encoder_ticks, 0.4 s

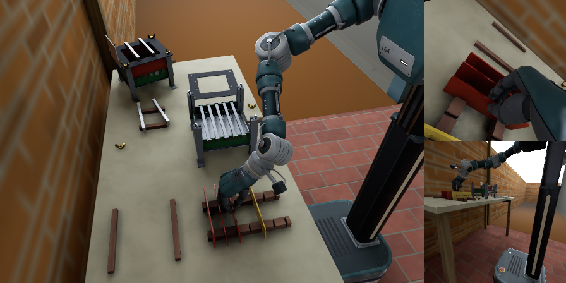R joints 67 1 -103 72 29 -67 93, 571 155 862, 4 1 -100, 100 1 4, 0, tips 15 42 124, 23 53 125, 7 53 125, -9 40 59, -21 40 53. Torso joints 802. Base. Camera 686 648 1594, -10 -72 -68, -98 18 -4
2807,2061,877,2873,2374,1289,3103,0,15,42,124,23,53,125,7,53,125,-9,40,59,-21,40,53,802,0,0,2048

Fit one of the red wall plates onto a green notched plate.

2855,2128,904,2988,2399,1261,3061,0,22,83,98,19,33,114,4,32,112,-10,41,57,-21,41,52,802,0,0,2048
